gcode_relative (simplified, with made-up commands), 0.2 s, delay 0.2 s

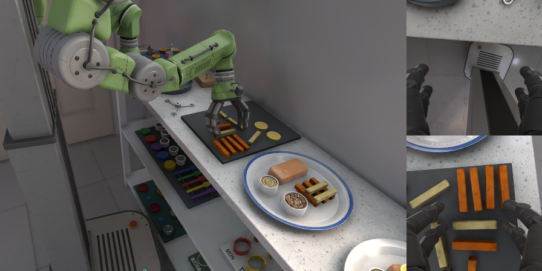R 434 -132 51, 4 -40 -91, -100 -10 0, 84, tips 18 -50 146, 18 50 147, -18 50 146, -18 -50 147. L 183 189 70, 0 0 -100, 22 -98 0, 126, tips 18 74 147, 18 -74 147, -18 -74 147, -18 74 147. Base. Camera 30 -806 565, 35 74 -58, 93 -37 9

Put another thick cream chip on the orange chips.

T1 G91 G1 X0.2 Y-0.1 Z-1.3 A0.0 B0.0 C0.0 S84.4
